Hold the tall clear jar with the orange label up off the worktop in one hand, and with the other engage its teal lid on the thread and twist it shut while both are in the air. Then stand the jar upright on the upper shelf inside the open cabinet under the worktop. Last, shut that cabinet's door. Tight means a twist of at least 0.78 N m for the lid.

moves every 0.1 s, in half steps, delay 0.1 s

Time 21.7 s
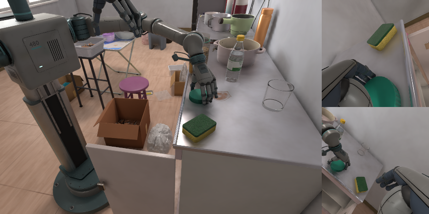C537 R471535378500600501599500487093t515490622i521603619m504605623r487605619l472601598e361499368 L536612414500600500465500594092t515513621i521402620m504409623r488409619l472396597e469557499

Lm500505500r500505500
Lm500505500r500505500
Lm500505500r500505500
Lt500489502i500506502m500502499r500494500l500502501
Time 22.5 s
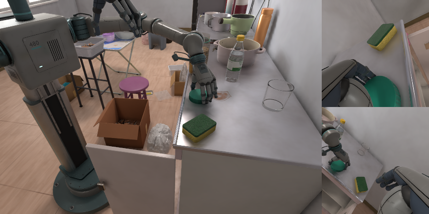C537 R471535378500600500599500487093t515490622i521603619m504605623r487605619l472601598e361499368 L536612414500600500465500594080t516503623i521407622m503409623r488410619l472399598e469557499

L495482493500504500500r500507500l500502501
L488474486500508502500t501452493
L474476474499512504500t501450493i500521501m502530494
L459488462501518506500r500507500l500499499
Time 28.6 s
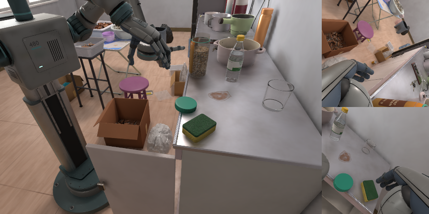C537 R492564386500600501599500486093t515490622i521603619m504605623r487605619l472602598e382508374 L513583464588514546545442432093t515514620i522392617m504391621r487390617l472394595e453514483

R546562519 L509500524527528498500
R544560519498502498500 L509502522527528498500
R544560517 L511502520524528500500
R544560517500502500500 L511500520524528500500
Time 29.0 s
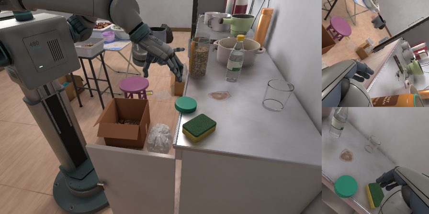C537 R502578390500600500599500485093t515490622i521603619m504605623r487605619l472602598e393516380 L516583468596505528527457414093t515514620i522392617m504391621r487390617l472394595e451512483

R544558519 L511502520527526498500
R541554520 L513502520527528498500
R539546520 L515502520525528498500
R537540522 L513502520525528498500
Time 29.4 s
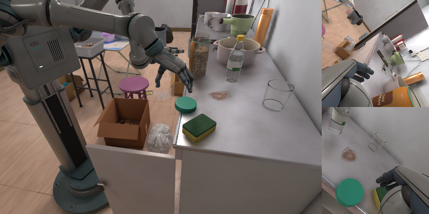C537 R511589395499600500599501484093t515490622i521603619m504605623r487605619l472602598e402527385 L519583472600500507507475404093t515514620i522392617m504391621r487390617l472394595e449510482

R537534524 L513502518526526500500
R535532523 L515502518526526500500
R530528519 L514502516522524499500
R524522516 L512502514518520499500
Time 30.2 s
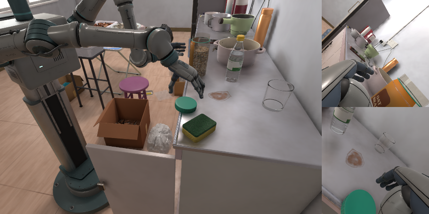C537 R521599402500600500599500484093t515490622i521603619m504605623r487605619l472602598e410544395 L523584476598500480480500402093t515514620i522392617m504391621r487390617l472394595e448509479

hold
Lt500501499i500499499m500499499r500499499
R500504500 L506502499t500506496i500493495m500493495r500493495l500494495
R502508500e501510496 L512502498t499507496
R502516500e503514494 L521504497t498505497
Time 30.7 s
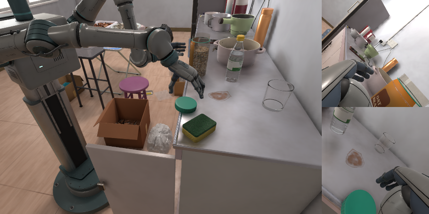C537 R521599402500600500599500484093t515490622i521603619m504605623r487605619l472602598e410545395 L524584476598500480480500402093t515518618i522389614m504387618r487387615l472391593e448509479

R502522500e503516496 L529504494t500502499m500498499
R502528502 L538506491
R501534504500498502500 L544506490
R501534504 L546506491
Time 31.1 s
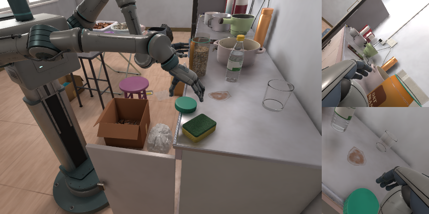C537 R521603402500600500599500484093t515490622i521603619m504605623r487605619l472602598e411548394 L530584474598500480480500402093t515521616i522385612m504384616r487383612l472388591e450512480

R502532502 L544504492
R500526502 L544502492
R500522502e505522495 L540502492
R500516500e503520494 L535500493
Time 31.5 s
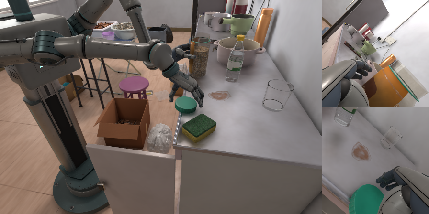C537 R521611403499600500599501485093t515490622i521603619m504605623r487605619l472602598e411553395 L541585472598500480480500402093t515521617i522385612m504384616r487383612l472388591e455517480

R500514498502500500500e504514499 L529500494
R500508500 L519500497
R500506500 L510500498
L504500499
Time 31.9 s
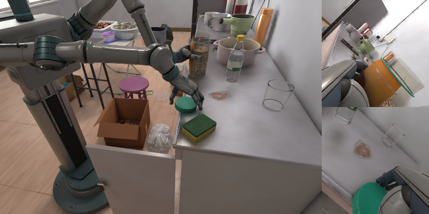C537 R521613403499600501599502485093t515490622i521603619m504605623r487605619l472602598e412555394 L546586471598500480480500402093t515521617i522385612m504384616r487383612l472388591e456519481

hold
hold
R500500500t500506500i500495502m500494500r500494500l500496502 Lt500498501i500505503m500505503r500504503l500505505
R500502500t500512500i500489503m500488500r500488500l500492504 Lt500488506i500511507m500511507r500510507l500511508
Rt500511500i500489503m500488500r500489500 Lt500488505m500511506r500510507
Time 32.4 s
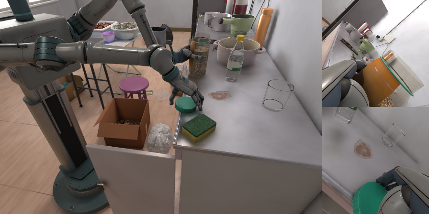C537 R521614402499600501599501485093t515493622i521601620m504602623r488602620l472599600e412555395 L547585471598500480480500402093t515520617i522388614m504386618r487385614l472391593e456519481

R500502500t500511500i500490502m500488500r500490500l500495503 Lt500491504i500511505m500511504r500513504l500509506
Rt500498500i500502499m500493500r500489500l501494502 Lt500505498i500501500m500512501r500511502l500507504
Rt501519500i499493501m500496500r500498500l501498501 Lt501509495m500513500r500501500
Rt502538496i499483502m500492500r500502500 Lm500512500l500496497
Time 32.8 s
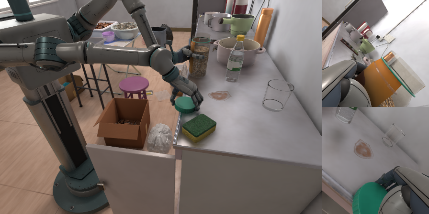C537 R521614402499600501599501485083t515497622i521596621m504593623r487588620l472591603e412555395 L547586471598500480480500402093t514514620i522396618m504402623r487400620l472402600e456519481

Rt503554489i499475502m500487499r500502500l500501500 Lm500512500
Rt503550490m501485499r500493500 Lt500499500m500500501r501500500
Rt503552487i499469502m501479498l500496502 Lt500481506i499509503m500503500r501503501l500497499
Lt502462506i499518504m500508499r500506502l500499500
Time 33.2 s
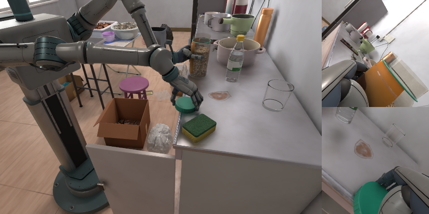C537 R521614402499600501599501485079t515502622i521596621m504595623r487590620l472591603e412555395 L547585471598500480480500402093t515519617i522394618m504410623r488395619l472397597e456519481

Rr501493500 Lt502469504i499514503m500508499r500504501
Lt501478501i500513503m500515498l500502501
Lt500471501i500516503m500522497r500501500l500503502
Lt499470501i500517503r500501500l500502501
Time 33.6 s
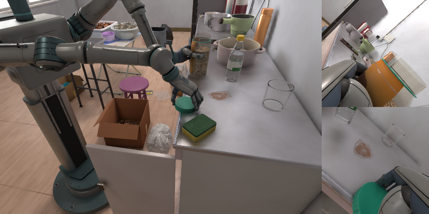C537 R521613402499600501599501485079t516500623i521595622m504593623r487589620l472588605e412555395 L547585471598500480480500402082t516504622i521404621m504410623r488400621l472398598e456519480

Lt500466500i499517502m501519497
Lt500462500r500501500
R500500500e500498502 L500496500e502494498
R500486500e500486502 L502484500t501460499i499515502r500502500l500501501e502482498
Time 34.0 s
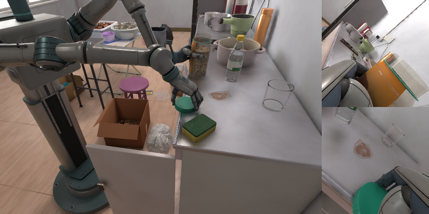C537 R521613402499600501599501485079t516501623i521595622m504593623r487589620l472588605e412555395 L547585471598500480480500402081t515506622i521407622m504413623r488401621l472399599e456518480

R500468500t502553485i499471501m501481498r501493500e500468502 L502466500t502458499i500516502m500518497e500466500
R498452500e500456500 L498450500e497454504
R496446501e500452500 L496442499t505456498i499520502r500502500l500502501e495450503
R498450500e500454500 L498446500e495452503
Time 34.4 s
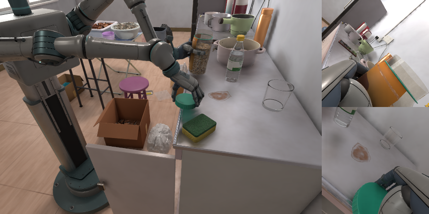C537 R522607402498600501599502485079t515500623i522595622m504593623r487588620l472588605e412549395 L547579471598500480480500402082t512506622i521405622m503413623r488403621l472400599e456512480

R500462500e500462500 L500460500t506454498i499521502m502519497r500502500e500460500
R500478500e500474502 L500476500t506452497m502520497r500502500l500498499e507472497
hold
Lt506451497i499522502m501520497r500502500
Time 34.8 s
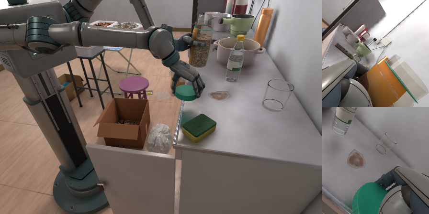C537 R521599402498600501599502485079t516500623i522595622m504593623r487588620l472588605e412541395 L547570471598500480480500402082t513506622i521406622m504413623r488406621l472400599e456503480

hold
Lt507451497r500502500l500502501
hold
R494496499500498500500 L496498497500502500500
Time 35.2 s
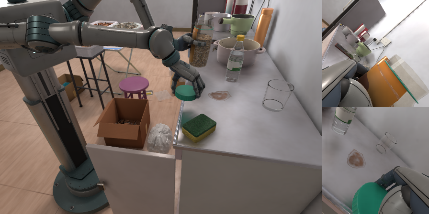C537 R521599402498600501599502485079t516500623i522595622m504593623r487588620l472588605e412541395 L547571471598500480480500402082t513507622i521405622m504414623r488408621l472400599e456504480

R484492496500494500500t501553485 L493498493500506500500i498522502m501518497r500502500l500499499
R469482489500488500500 L484498487500510500500
R451472487500480500500 L475496480498518500500l500497499
R436462484502472500500 L466496473498524500500
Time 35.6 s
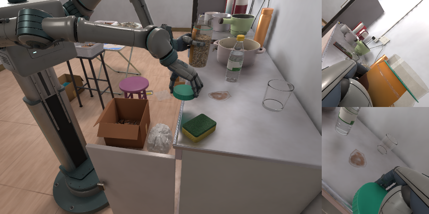C537 R518598402498600500599502490079t515500623i522595622m504593623r487588620l472588605e410534388 L545571470597500476476500403082t514507622i520405622m504414623r488410621l472400599e456503480

R422454482502466502500 L460496468498530500500
R414450479502462502500 L457498463500534500500r500501500l500501501
R412450481502462502500 L455498461498534500500
R412452479502462502500e432482415 L455498461498534500500
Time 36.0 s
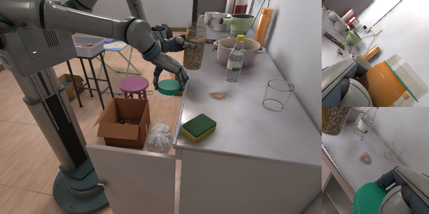C537 R500587397498600500599502517079t514500623i522595622m504593623r487588620l472588605e395516364 L536571461588499453453500412082t514507622i520405622m503414623r488410621l472399599e452498481

R414452477502462502500e431498421 L457500461498534500500r500502500l500502501
R414452477502462502500 L457500461498534500500
R414450477501460504500 L457500461500534500500
R414450479501462504500 L457496461500534500500t504451497l500498499
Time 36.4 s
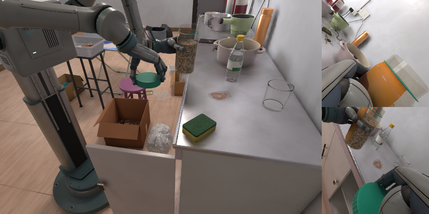C537 R484578393498600500591502540079t514500623i522595622m504593623r487588620l472588605e383516352 L527571453575498434434499425082t514507622i520405622m503414623r488411621l472401600e450496481

R414448481501462504500 L459498462498534500500
R414444483502462502500 L457498461498536500500
R416442483502462502500 L459500462498536500500i500522502l500501500
R416440483499462504500e449506474 L459498462498534500500
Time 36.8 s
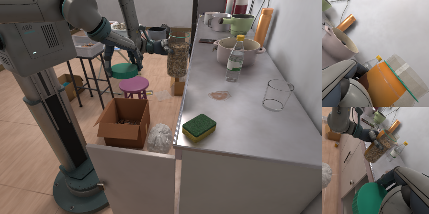C537 R463565389497600500574502567079t514500623i522595622m504593623r487589620l472588605e366516341 L516571442553498415415499447082t514507622i520405622m503414623r488411621l472399599e448494480

R413438485499460504500e453506479 L458500459500534500500
R415438485501460504500 L458500459500534500500l500497499
R417438486501462504500 L458500459498536500500
R427444489501462504500 L456498459498534500500e498502490
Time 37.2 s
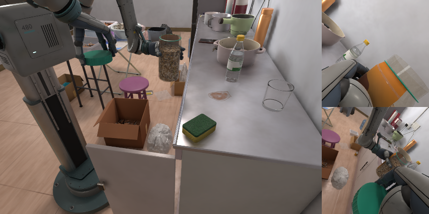C537 R445552385495600499552503585079t514500623i522594622m504593623r487589620l472588605e355517337 L506571433529497404404499471082t514507622i521405622m503414623r488411621l472399598e448494478

R441456491502462502500 L452498456498534500500t505452497l500501501
R459470492502462502500 L446498454500532500500
R477482495501462504500 L442498453500530500500
R490492497501458504500 L436498452498530500500r499502500l500502501
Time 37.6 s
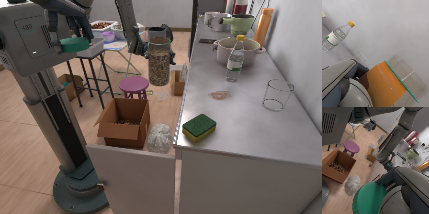C537 R433544384495600499527503596079t514500623i522595622m504593623r487589620l472588605e354516337 L494571423505497400400499495082t514507622i521405622m503414623r488411621l472399599e447494476

R498496498502452502500t504553485i498472501 L432498452498530500500
R502498500502444502500e553504514 L432498452500528500500
R500500500504436503500 L429496449500528500500i499521502l500499499
R500502500504430503500 L429496449500528500500
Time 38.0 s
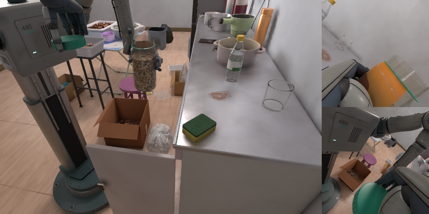C537 R433543384494600498488501599079t515500623i521595622m504593623r487588620l472588605e364516340 L479571412483496402401499517082t514507622i521405622m503414623r487411621l472401599e446494473

R500502500504424503500 L428498451498528500500e491500476
R500500500504420503500 L428498451498528500500r500503500l500498499
R502500500504418503500e546452555 L429498449500528500500
R502502502502424502500e530424571 L434498454500526500500
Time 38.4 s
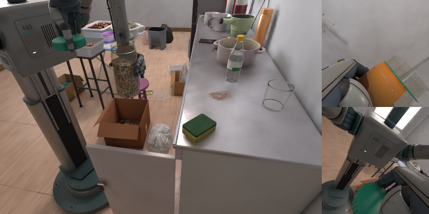C537 R433543383494600499436497576079t515500623i521595622m504593623r487588620l472588605e375511349 L462571401463495407407499537082t514507622i521406622m503414623r487411620l472399598e445494468

R499502504502430502500 L439498459500524500500
R497500504502438502500 L445498464500522500500
R498498502502438502500 L441496459498522500500
R498498498504434501500e503432642 L436496454498524500500
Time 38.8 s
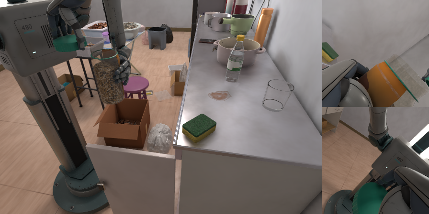C537 R433543384494600498406495534079t515500623i521595622m504593623r487588620l472588605e378489375 L448571392447495415415499553082t514507622i520406622m503414623r487411620l472398598e443495463

R499498496504440501500 L438498456500524498500
R499500496502450502500 L447500460500520498500
R499502496502462500500 L462500468500514500500
R500500500502476500500 L476498482500510500500
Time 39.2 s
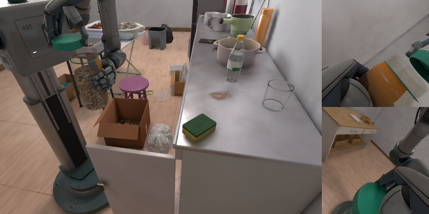C537 R433543384494600498400494497079t515500623i521595622m504593623r487588620l472588605e378485385 L436571384435494424424500565082t514507622i520406622m503414623r487411620l472398598e441496459

R502500502500488500500 L489498494
L496498499
hold
R498500500500500500500
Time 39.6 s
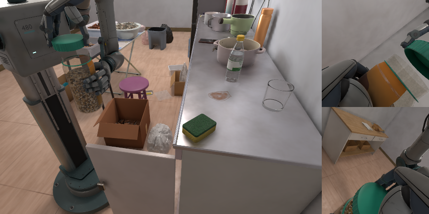C537 R433543384494600498401494485079t515500623i521595622m504593623r487588620l472588605e377485384 L433571382431494427427500569082t514507622i520406622m503414623r487411620l472398598e441496457

Rt502552485i498472501r501492500 Lt504453497r500503500
R500502502e501498506
R502506502e505500509
R504510503e505502507
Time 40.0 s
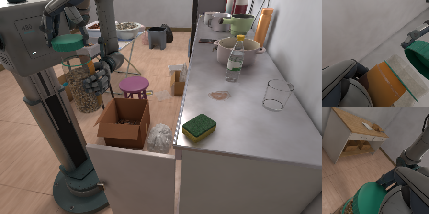C537 R433544384494600498401494485079t515501623i521595621m504594623r487589620l472588605e377485385 L433571382432494427427500569082t514507622i520406622m503414623r487411620l472398598e441496457

R504510501498500500500e505502505
R504510501
R504510503
R504510501
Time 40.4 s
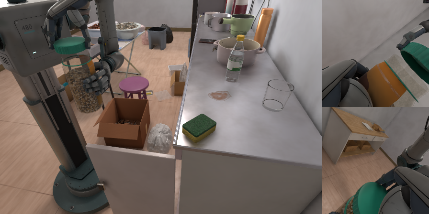C537 R434546384494600497401494485079t515501623i521596621m504594623r487589620l472588605e378486386 L433571382432494427427500569082t514507622i520406622m503414623r487411620l472398598e441496457

R502508500498500500500
R502508502
R500510502
R500510502
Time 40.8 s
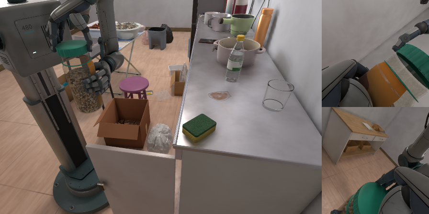C537 R435548384494600496401494485079t515501623i521596621m504594623r487589620l472588605e380487384 L433571382432494427427500569082t514507622i520406622m503414623r487411620l472398598e441496457

R500510500
R500510500 Lt504454498i499519502r500504500
R498512500
R500500500t501550485m502479498 L500498500
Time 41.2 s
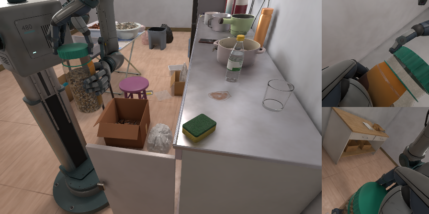C537 R435550384494600496401494485079t515501623i520596621m504594623r487589620l472588605e380488382 L433571382432494427427500569082t514507622i520405622m503414623r487412620l472398598e441496457

R500496500
hold
R498500502
hold
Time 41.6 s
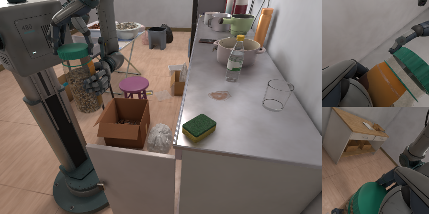C537 R435550384494600496401494485079t515502623i521596621m504594623r487589620l472588605e380488383 L433571382432494427427500569082t514507622i520405622m503414623r487412620l472398598e441496457

Lt503454498m502518498
hold
R500502500t500550485m501479498r502491500
R502504500500500502500
R502508500
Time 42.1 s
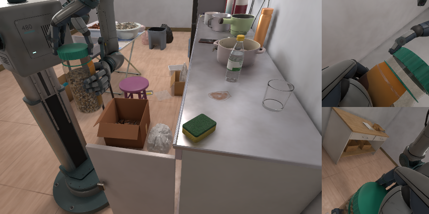C537 R435550384494600496401493485079t515502623i521596621m504594623r488589620l472588605e380488383 L433571382432494427427500569082t514507622i520405622m504414624r487412620l472398598e441496457

R500510500500500500500
R498510500
R498508500
R500508502
